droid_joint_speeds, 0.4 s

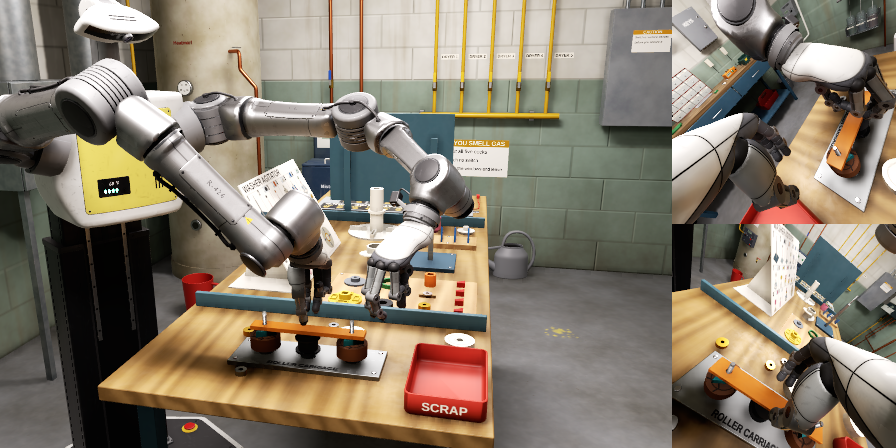R joints 105 18 -135 70 11 50 64, 595 100 882, 0 -1 -100, -54 84 0, 39, tips 14 23 134, 25 78 136, 7 78 135, -11 43 72. L joints 85 44 -105 50 -25 60 91, 746 159 921, 0 0 -100, -4 100 0, 43, tips 14 -21 134, 25 -80 136, 7 -80 135, -11 -43 72. Torso joints 689. Base. Camera 1366 -557 1324, -70 67 -26, 69 72 -1

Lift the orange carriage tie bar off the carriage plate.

[-0.23, 0.00, 0.17, -0.14, -0.28, -0.02, 0.10, 0.74, 0.003, 0.016, 0.000, 0.000, -0.022, -0.003, 0.000, -0.018, 0.000, 0.000, 0.000, 0.000, 0.00, 0.00, 0.00, 0.01, 0.00, 0.00, 0.00, 0.58, 0.000, 0.000, 0.000, 0.000, 0.000, 0.000, 0.000, 0.000, 0.000, 0.000, 0.000, 0.000, 0.000, 0.000, 0.000, 0.000]
